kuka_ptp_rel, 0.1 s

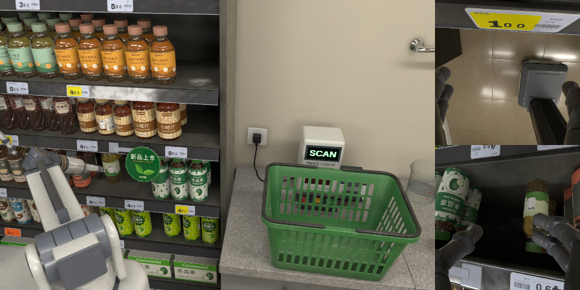R joints -42 88 7 -49 -68 -28, 546 52 180, 74 -27 -62, 22 96 -17, 59, tips 0 -39 145, 12 37 146, -12 37 146. L joints 27 104 137 0 -104 63, 531 415 239, 0 0 -100, 0 -100 0, 126, tips 0 75 145, 12 -74 147, -12 -74 147. Torso joints 715. Camera -427 -553 915, 85 13 -52, 15 -99 -1

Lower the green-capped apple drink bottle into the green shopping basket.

R: PTP_REL {A1 0.22, A2 -3.40, A3 0.5, A4 -7.11, A5 5.24, A6 7.03}
R: GRIP(59.6)
